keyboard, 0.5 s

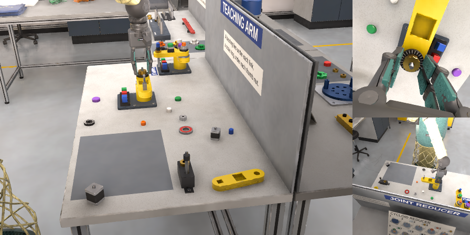R -141 514 1385, 0 100 0, -99 0 -16, 39. Base. Camera 652, -1 47 88, 100 2 0

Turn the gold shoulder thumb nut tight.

> s1 q41
